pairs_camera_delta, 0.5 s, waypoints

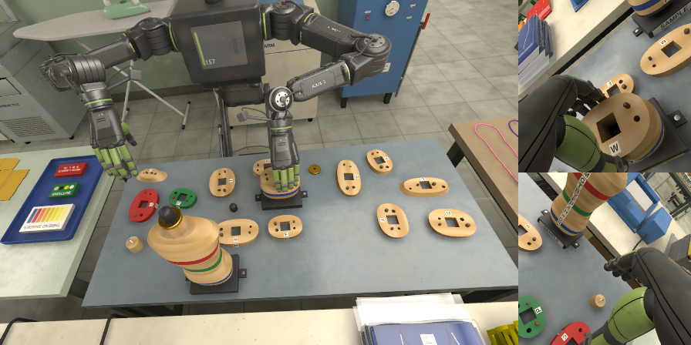R -335 -41 687, 10 61 79, 27 75 -61, 96, tips 15 -10 124, 22 104 125, 4 104 125, -13 105 122, -28 104 103. L 62 9 779, 11 61 79, -2 -79 61, 75, tips 15 -3 125, 21 -93 126, 4 -93 125, -12 -90 122, -27 -90 109. Base. Camera 738, -11 -61 -78

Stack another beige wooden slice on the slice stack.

R: position x=+17 y=-5 z=+2 rotation rx=+0.1 ry=+0.5 rz=+0.0 grip=-6 thumb thumb_x=+0 thumb_y=+5 thumb_z=+1 index index_x=-1 index_y=-2 index_z=+1 middle middle_x=+0 middle_y=-3 middle_z=+0 ring ring_x=+0 ring_y=-4 ring_z=+0 little little_x=+0 little_y=-3 little_z=+2 | L: position x=+0 y=+1 z=+2 rotation rx=+0.5 ry=+0.1 rz=-0.1 grip=-13 thumb thumb_x=+0 thumb_y=-4 thumb_z=+0 index index_x=+0 index_y=+2 index_z=+0 middle middle_x=+0 middle_y=+0 middle_z=+0 ring ring_x=+0 ring_y=+0 ring_z=+0 little little_x=+0 little_y=-1 little_z=+0 | base forward=+0 left=+0 turn_left=+0.0
